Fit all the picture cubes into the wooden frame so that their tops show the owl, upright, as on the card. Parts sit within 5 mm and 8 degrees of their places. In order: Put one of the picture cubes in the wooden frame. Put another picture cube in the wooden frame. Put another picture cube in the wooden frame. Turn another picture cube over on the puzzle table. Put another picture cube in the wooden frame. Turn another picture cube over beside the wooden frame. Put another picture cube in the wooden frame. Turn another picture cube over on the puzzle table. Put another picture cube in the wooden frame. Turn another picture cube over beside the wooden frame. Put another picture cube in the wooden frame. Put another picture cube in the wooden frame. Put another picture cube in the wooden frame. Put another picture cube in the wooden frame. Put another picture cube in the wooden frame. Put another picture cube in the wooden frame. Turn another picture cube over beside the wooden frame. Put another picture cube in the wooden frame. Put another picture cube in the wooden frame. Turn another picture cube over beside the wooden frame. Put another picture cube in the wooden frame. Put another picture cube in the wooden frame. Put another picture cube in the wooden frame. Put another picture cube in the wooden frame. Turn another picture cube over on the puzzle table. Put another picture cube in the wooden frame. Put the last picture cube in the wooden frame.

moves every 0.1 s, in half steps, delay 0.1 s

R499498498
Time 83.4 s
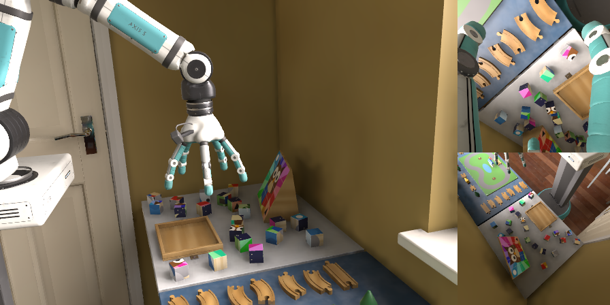C516 R479588489500600500487500599158t500410647i585472647m553573647r447573647l415472647e394471483

Rt500508503i496502502m498497502r503497502l504502502
Rt500537510i482508507m488484507r512485507l518508507
Rt500569507i461516510m475466510r526467510l538517510
Rt500591489i450520507m468456507r533458508l549522507
Rt500578476i455517502m470460502r531461502l545519502
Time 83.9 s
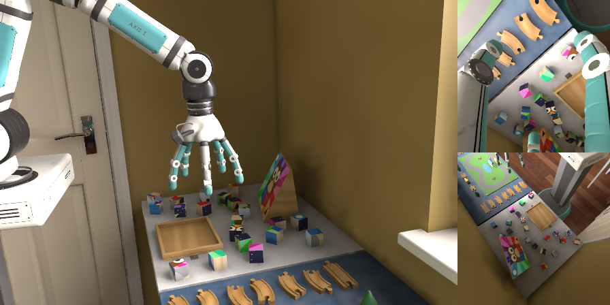C516 R480588489500600500487500599098t500459657i563482655m538553655r463554655l437483655e394471483

Rt500546478i471511499m481475499r520475499l529512499
Ri494503500m496495500r507492499l506503500
Rt500506495i497501499m499498499r501498499l503501499
Rt500496503i494501492m497496492r502496492l507500492
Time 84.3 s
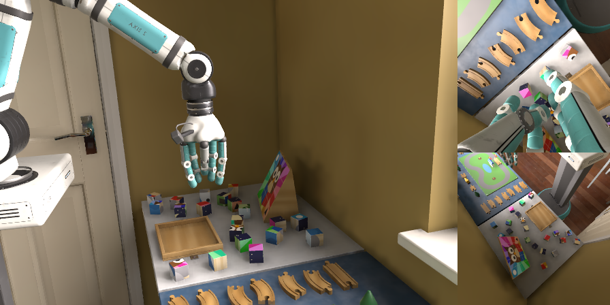C516 R480588489500600500487500599036t500521634i530495656m517524656r486525656l469497656e394471483

Rt500491507i488501474m496494475r504491474l509498473
Rt500481512i496497459m500499458r499497459l504496459
Ri504495464m503504464r496503463l496494462
Ri510495477m503506475r497506475l492495478
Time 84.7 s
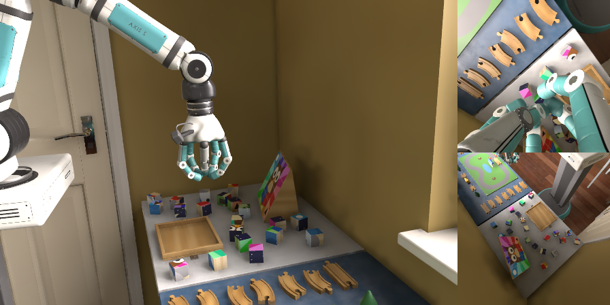C516 R480588489500600500487500599020t500512640i517495624m513516626r487515627l482496624e394471483

Rt500493504m502503490r497505492
Ri504499496m502502496r498503497l497499497
Rm500500499r500500499
Rt500489504m497496502r503496502
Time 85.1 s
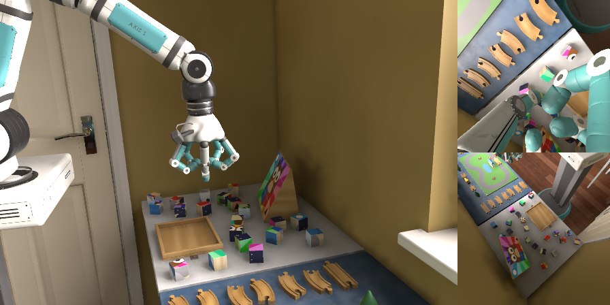C516 R480588489500600500487500599019t500501646i525492609m516521609r485521610l475492609e394471483

Rt500489504r503496502
Rt500489504m497496502r503496502
Rt500489503m497496502r503496502
Rt500489503m497496501r503496501
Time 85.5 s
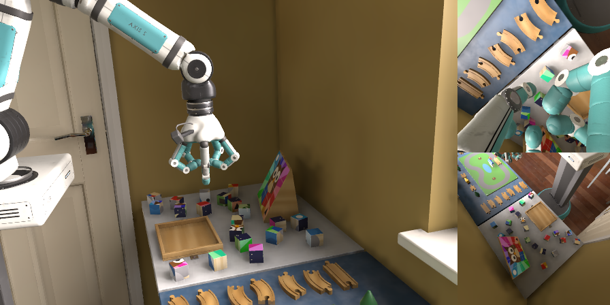C516 R480588489500600500487500599019t500489651i526492608m513517611r487517612l475492608e394471483

Rt500489502m497496501r503496501
Rt500489502m497496501r503495501
Rt500488501m496496501r503495501
Rt500488501m496495501r503495501
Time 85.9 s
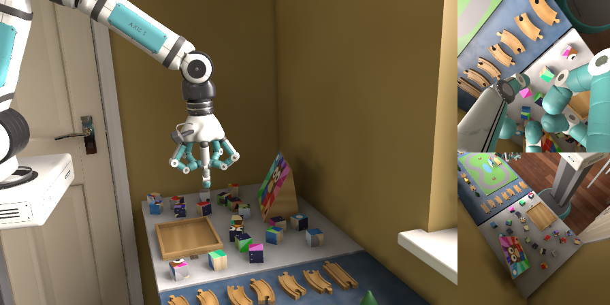C516 R480588489500600500487500599021t500475654i526492608m509512613r491512614l475492608e394471483

Rt500489500m497495501r504496501
Rt500489500m497495501r504496501
Rt500489500m496496500r504496500
Rt500489499m495496500r504496500
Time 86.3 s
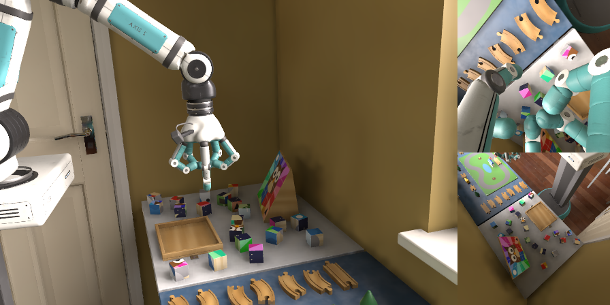C516 R480588489500600500487500599023t500461654i526492608m507507616r493507617l475492608e394471483

Rt500489499m495496500r505496500
R497498497t500489498m496498501r505497501
R495496497t500489498m496499502r504499502
Rt500492498m496500503r503500502
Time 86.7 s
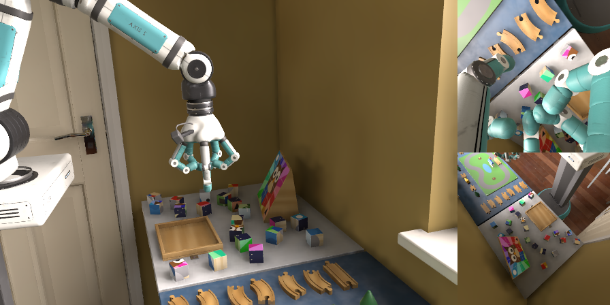C516 R479588488500600500487500599029t500447652i526492608m507504619r494504620l475492608e393471483

Rt500497498m496501503r503500503
Rt500501498m497501503r503500503
Rt500504499m498501503r503501503
Rt500505499m498501503r502501503 B501501501
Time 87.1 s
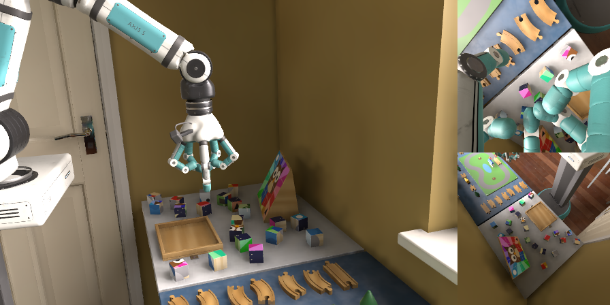C516 R479587488500600500487500599032t500443650i526492608m506505625r494505626l475492608e393470483

Rt500506498m498502503r502501503 B504509505
Rm499502503r501501503 B509523512
Rt500505498m499502503r501501503 B515537520
Rt500505498m499501503r501502503 B519548526
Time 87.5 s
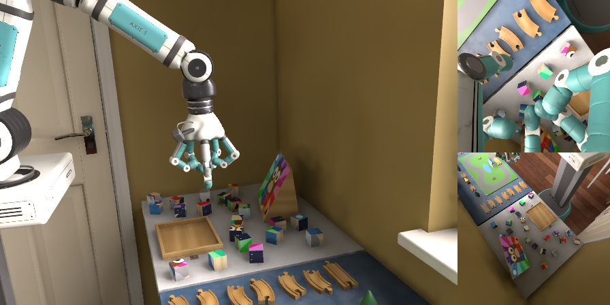C516 R480587496500600500484500599030t500450648i526492608m506507629r493507630l475492608e395470493

Rt500505498m499501503r500502503 B521553528
Rt500504498m500501503r500502503 B520553528
Rm500502504r500502503 B518547525
Rr500502503 B514536520
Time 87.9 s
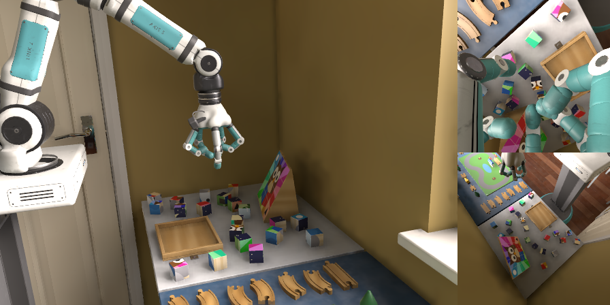C516 R484588532500600500476500597029t500456646i526492608m507508634r492509634l475492608e399470520

Rm501502504r499502503 B509522513
Rm501502504r499501503
R499498491m502502504r499502503
Rm502503504r499502503
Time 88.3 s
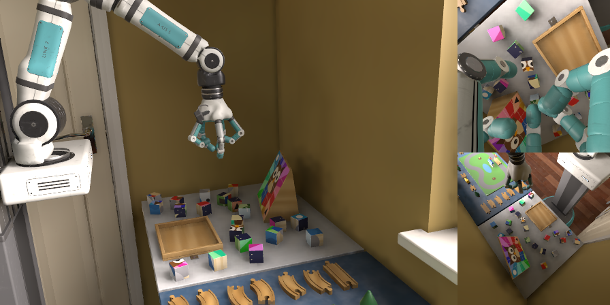C516 R484587544500600500473500596032t500456645i526492608m508511639r491512638l475492608e399470527

Rt500498501m502503504r499502503
Rt500497501m502503504r498502503
Rm502503503r498502503
Rm502503503r498502503
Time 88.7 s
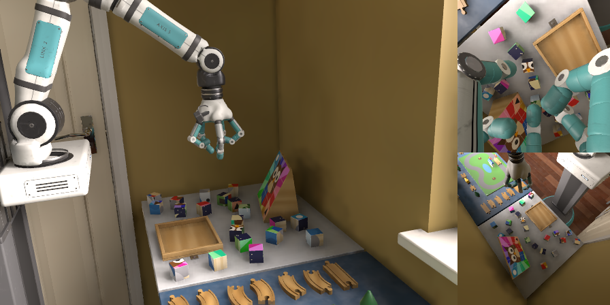C516 R484588543500600500473500596038t500454646i526492608m511515644r490514642l475492608e400471527

Rm502503503r498503503
Rr498503503
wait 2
R499504498e500506500
R499520498e500522500
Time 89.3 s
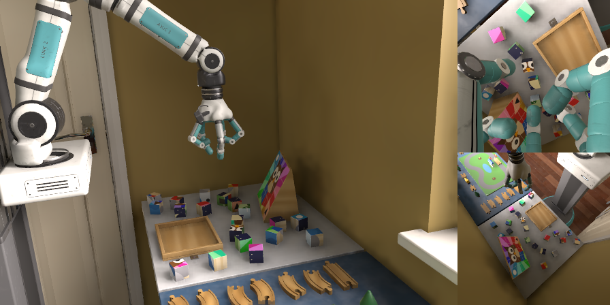C516 R484588544500600500473500596045t500453646i526492608m513518647r487518646l475492608e400471527

R498536497e500538500
R496548498e503544501
R499550498e506544501
R499546498e503542501
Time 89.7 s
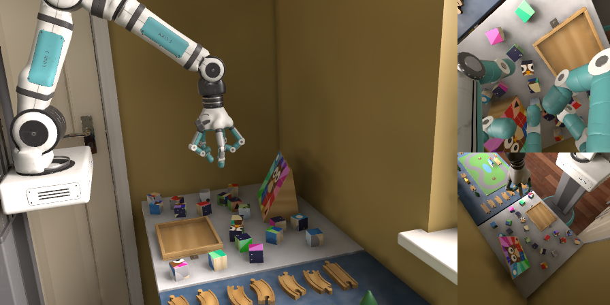C516 R484596544500600500473500596045t500453646i526492608m513518647r487518646l475492608e401479527

R499538498e497542499
R496522498e492536498
hold
R499498498
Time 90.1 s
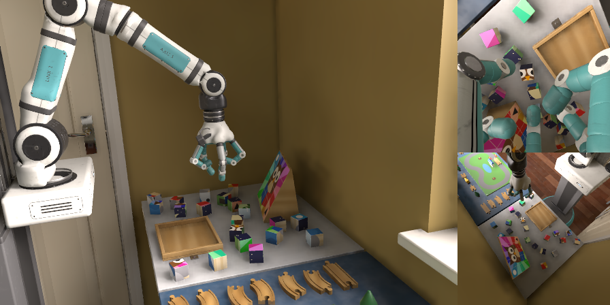C516 R484603544500600500473500596045t500453646i526492608m513518647r487518646l475492608e399486527

hold
hold
hold
R507516496500506500500
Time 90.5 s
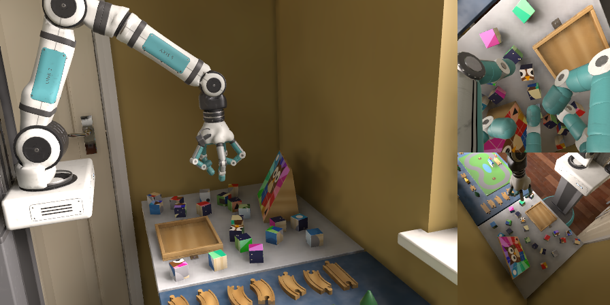C516 R484603544500600500473500596045t500453646i526492608m513518647r487518646l475492608e400486527

R517534496503516501500
R528556496504544502500
R536570493505572504500
R536576493506588506500
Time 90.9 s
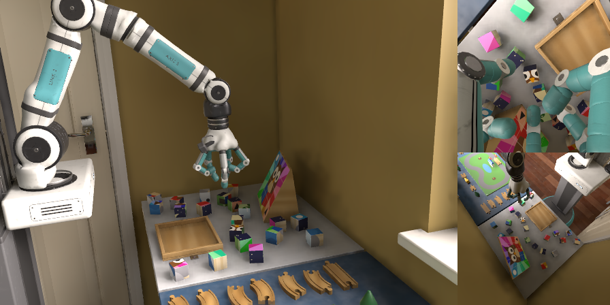C516 R489612543498600502496498600045t500453646i526492608m513518647r487518646l475492608e410491528

R537574495508594504500
R536574493507594507500
R533576493507594510500
R534576494505592511500
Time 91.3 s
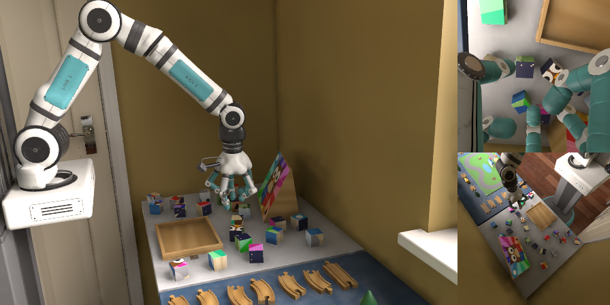C516 R497628543496600508560496580045t500453646i526492608m513518647r487518646l475492608e425500528

R533574495504584509500
R526564495502556506500
R515548497502528503500
R506524498500510500500
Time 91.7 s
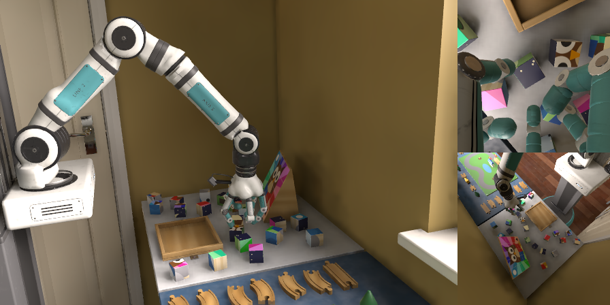C516 R503644542494599512591500541045t500453646i526492608m513518647r487518646l475492608e436509527

hold
hold
hold
hold
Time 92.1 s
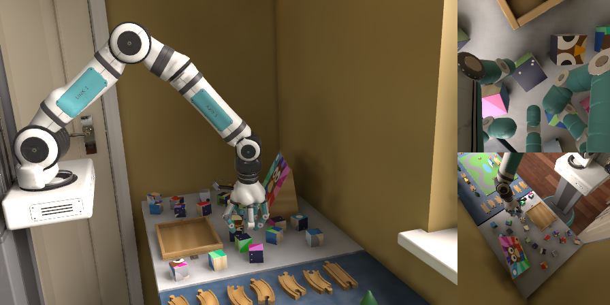C516 R504645542495599512592500539045t500453646i526492608m513518647r487518646l475492608e436510527

R498508501
R497518502
R495532503503502501500
R495538503
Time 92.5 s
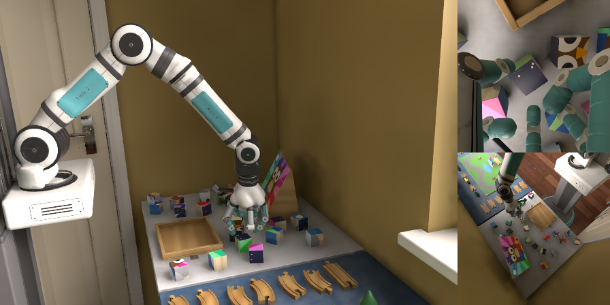C516 R503649543495599513592500538045t500453646i526492608m513518647r487518646l475492608e438512528

R495534503500500500500
R497522502
R498512501
hold
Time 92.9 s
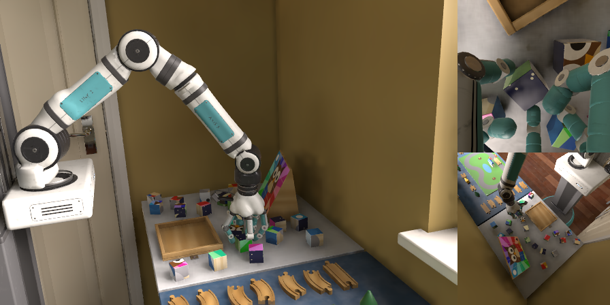C516 R503655543495599513592500538045t500453646i526492608m513518647r487518646l475492608e441515528

hold
hold
Rt500513501
hold
Rt500513500
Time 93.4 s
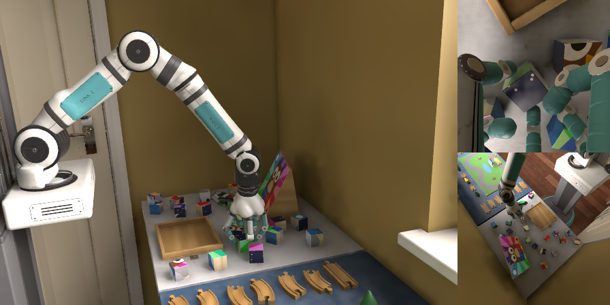C516 R503655543495599513592500538039t500462647i526492608m513518647r487518646l475492608e441515528

Rt500507499
Rt500510498
Rt500513497m500499499r500498500
Rt500515496m500497498
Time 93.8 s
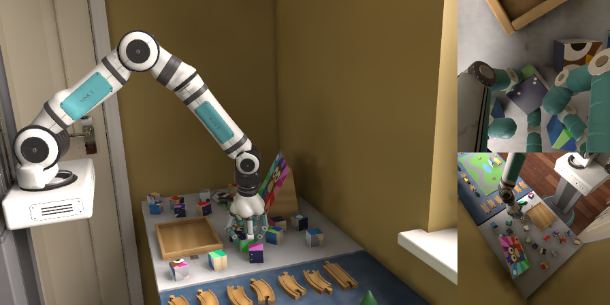C516 R503655543495599513592500538037t500468647i526492608m513520648r487520647l475492608e441515528

Rt500514496m500495497r501494499
Rt500513495m499491496r501491497
Rt500511494m499487495r501488496
hold
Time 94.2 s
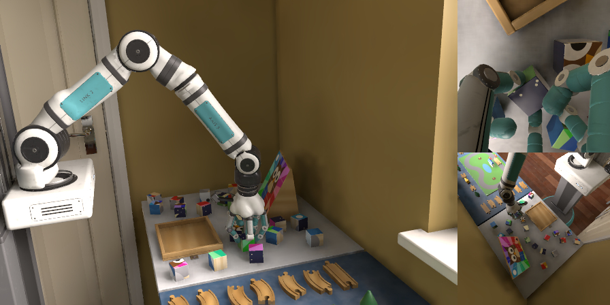C516 R503655543495599513592500538037t500470647i526492608m514521647r487521648l475492608e441515528

hold
R497480499
R494456499
R487422502498504501500
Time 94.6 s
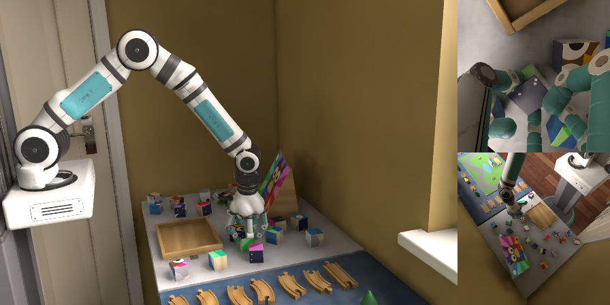C516 R503651543495599513592500538036t500469647i526492608m514519646r487520647l475492608e439512528

R472406504493510504500
R447424511481522510500
R427458517469534518500
R421482521461540521500
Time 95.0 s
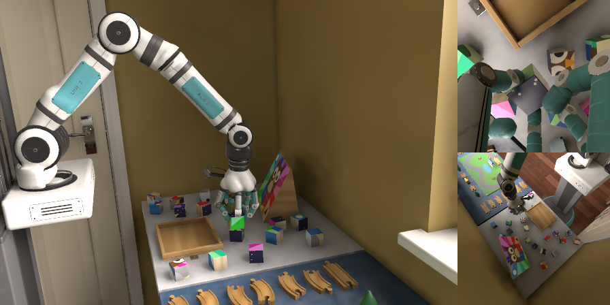C516 R492636545489599501597510523036t500469647i526492608m514519646r487520647l475492608e428502531

R421492521455544520500
R417498519451548516500
R414500518447550513500
R409502521442550510500
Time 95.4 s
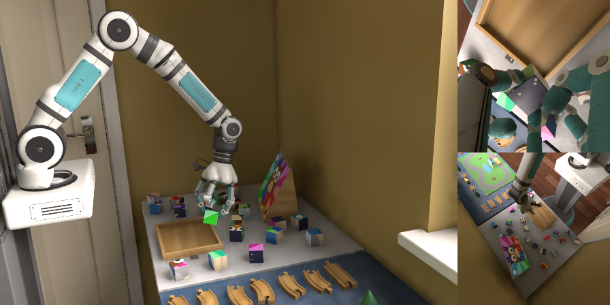C516 R474635549474593473596523483036t500469647i526492608m514519646r487520647l475492608e426503541

R404506522437550506500
R398514524433548501500
R398526524434542498500
R424554516453528497500
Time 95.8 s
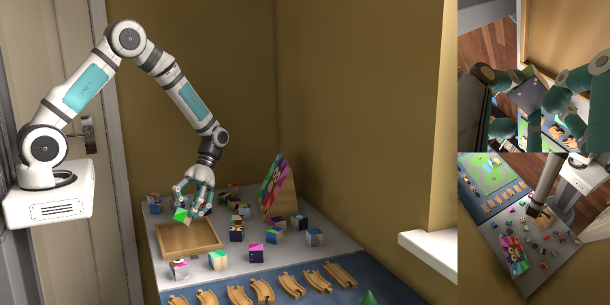C516 R453638553459573445584505445036t500469647i526492608m514519646r487520647l475492608e427510556

R457578507477514498500
R483570499494506499500
R494546499
R499522498
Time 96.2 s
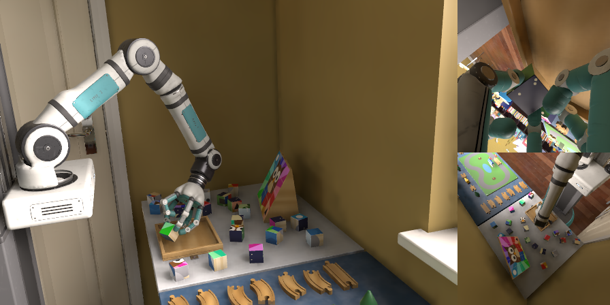C516 R447652554456567440580498440036t500469647i526492608m514519646r487520647l475492608e433521563

R499512498
hold
hold
hold
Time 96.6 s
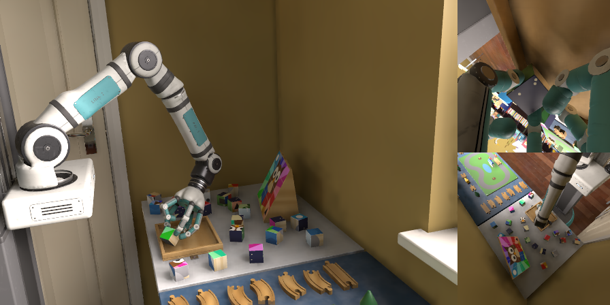C516 R447653554456567440580498440036t500469647i526492608m514519646r487520647l475492608e434522563

Rt500487499m502503500r498503500
Rt500490498m503505500r497505500
Rt500491497m504506500r496506500
Rt500487499m502503500r498503500
Rt500492501m500499500r500499500
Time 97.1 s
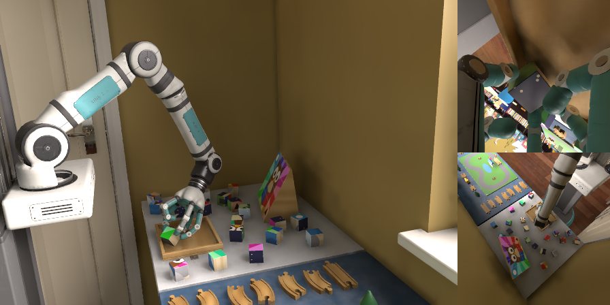C516 R447653554456567440580498440050t500458645i526492608m517523646r484524647l475492608e433522563

Rt500496502
Rm499498500
Rt500502501
hold
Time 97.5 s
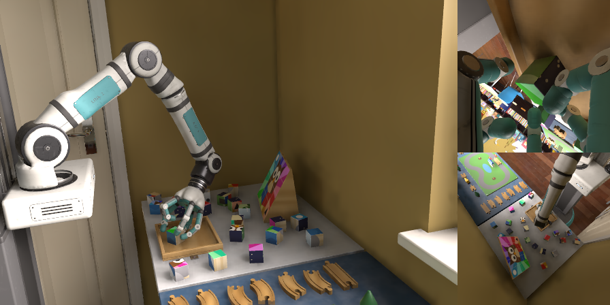C516 R447653554456567440580498440052t500453647i526492608m516522646r485522647l475492608e433522563

hold
R507486507
R515472512503500498500
R513466508519500485500
R503466498539500472500
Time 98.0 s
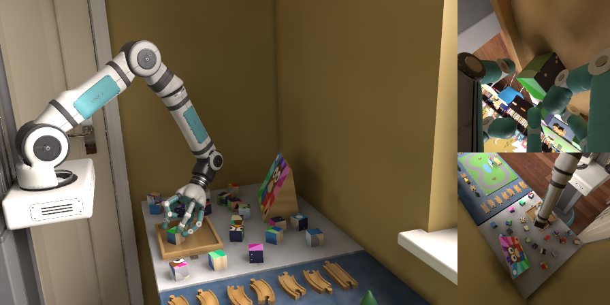C516 R450650556457569442580498440051t500453647i526492608m516522646r485522647l475492608e431517561

R497468488551500462500
R495476484556500458500
R492482484556500458500
R493484486555500459500
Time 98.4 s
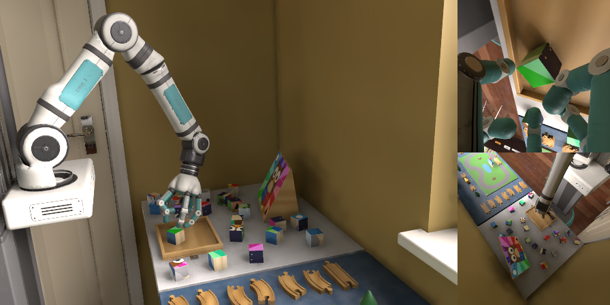C516 R450645555480594473580500439051t500453647i526492608m516522646r485522647l475492608e415496544

R496486486543500467500
R498488487527500480500
R500494493512500490500
hold
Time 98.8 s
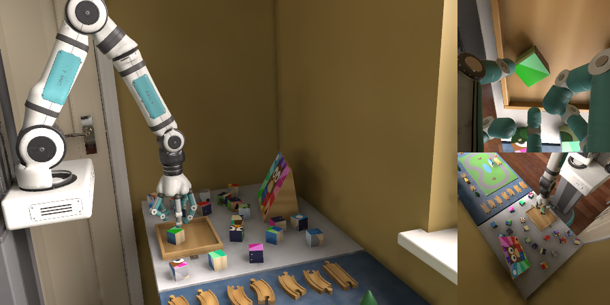C516 R450643553500600500580500439051t500453647i526492608m516522646r485522647l475492608e406490535

hold
R499498498
hold
R498506501
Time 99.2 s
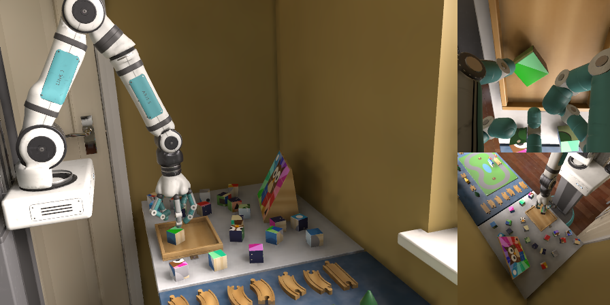C516 R450643553500600500580500439051t500453647i526492608m516522646r485522647l475492608e406490535

R499516506
R501530509
R501538509
R499538506501502502500
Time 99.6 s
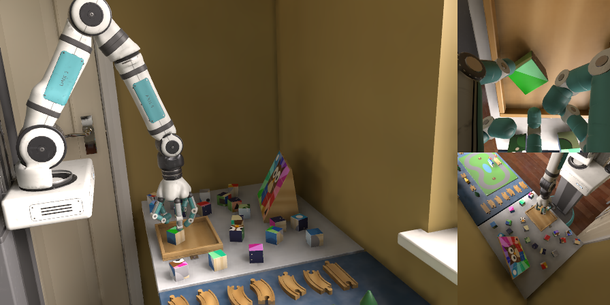C516 R450649555500600500580500439051t500453647i526492608m516522646r485522647l475492608e412493538

R497528502
R497514499500500500500
R499504498
hold
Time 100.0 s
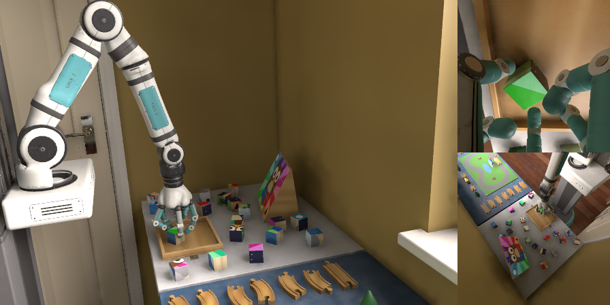C516 R450653555500600500579500439051t500453647i526492608m516522646r485522647l475492608e416495540

hold
Rt500506500m497497501r502496499
Rt500514500
Rt500514500
Rt500511500
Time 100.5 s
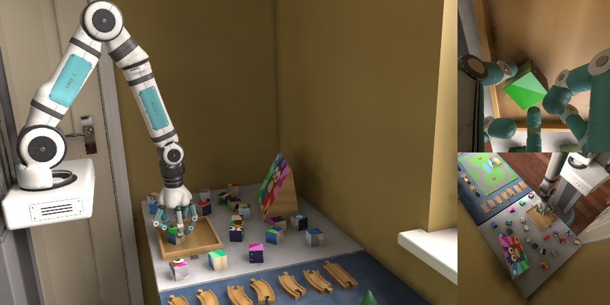C516 R450653555500600500579500439039t500464647i526492608m514519647r486519646l475492608e416496540

Rt500507500
Rt500509499m499497499r501498500
Rt500512497m499496498r501497500
Rt500513496m499494497r501495500
Rt500513494m499492496r502493499
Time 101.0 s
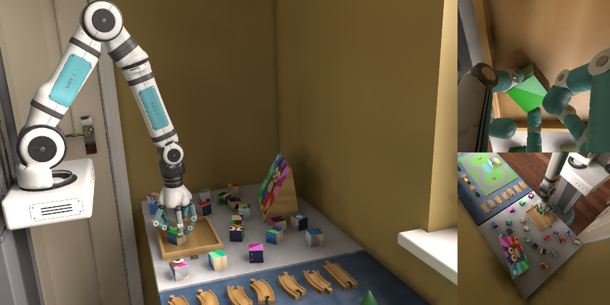C516 R450653555500600500579500439037t500469648i526492608m513521648r487521648l475492608e415495540

Rt500512493m499490496r502491497
Rm499488495r502489495
hold
R499494498
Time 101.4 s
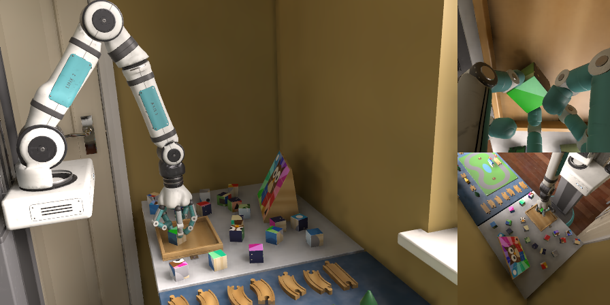C516 R450653555500600500579500439036t500468647i526492608m514519647r487519647l475492608e416496540

R499478498
R497458499500502500500
R493428507500512500500
R485410522500526500500
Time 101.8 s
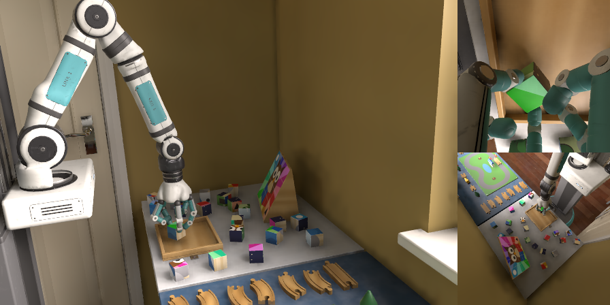C516 R449645556500600500577500436036t500468647i526492608m514519646r488519647l475492608e408491537

R471432543500546500500
R458472561500560500500
R455496570500564500500
R457504566501560502500
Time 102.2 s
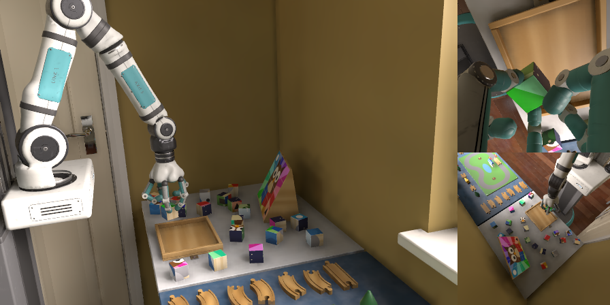C516 R441636568500600499547499412036t500468647i526492608m514519646r488519647l475492608e397487538

R467514548501544502500
R480520528503526501500
R492514513
hold
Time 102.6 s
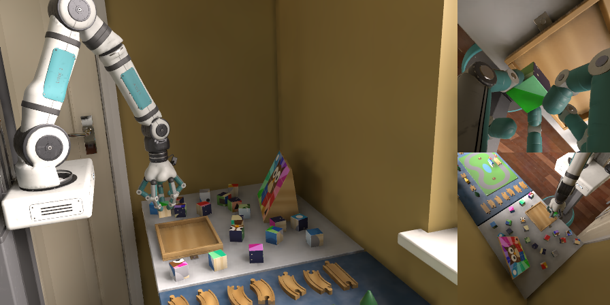C516 R436639575500600500526500404036t500468647i526492608m514519646r488519647l475492608e398488543

R499500498
hold
R499500498500500500500
R498506497
R496518498497502499500
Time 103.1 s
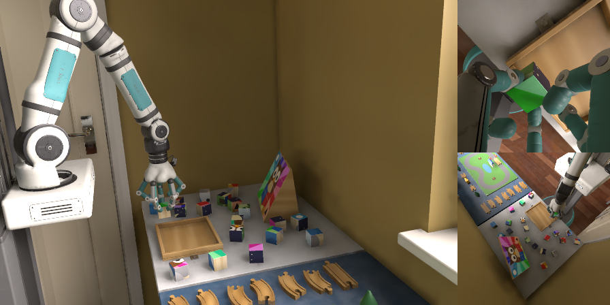C516 R436640575500600500526500404036t500468647i526492608m514519646r488519647l475492608e398488543

R496534498
R497546499498502501500
R496546498
R496538498
